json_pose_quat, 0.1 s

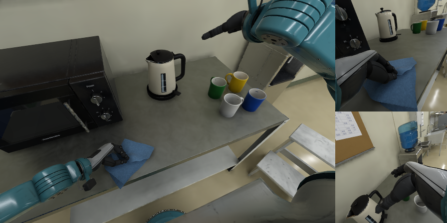R 498 -325 392, 80 27 -53, 32 -95 -1, 96, tips 15 -12 123, 21 106 124, 4 106 125. L 392 57 17, -14 -54 -83, -90 41 -11, 0, tips 14 -42 124, 22 -52 126, 4 -54 122. Camera 143 -28 550, 60 -23 -77, -36 -93 0
{"right": {"position": [0.498, -0.325, 0.392], "rotation": [0.082, -0.864, -0.137, -0.477], "gripper": 0.096, "thumb": [0.015, -0.012, 0.123], "index": [0.021, 0.106, 0.124], "middle": [0.004, 0.106, 0.125]}, "left": {"position": [0.392, 0.057, 0.017], "rotation": [0.211, 0.504, -0.814, 0.199], "gripper": 0.000, "thumb": [0.014, -0.042, 0.124], "index": [0.022, -0.052, 0.126], "middle": [0.004, -0.054, 0.122]}}

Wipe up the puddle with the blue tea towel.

{"right": {"position": [0.498, -0.325, 0.391], "rotation": [0.082, -0.865, -0.137, -0.477]}, "left": {"position": [0.415, 0.069, 0.015], "rotation": [0.210, 0.514, -0.808, 0.199], "thumb": [0.020, -0.077, 0.104], "index": [0.017, -0.023, 0.111], "middle": [0.005, -0.050, 0.120]}}
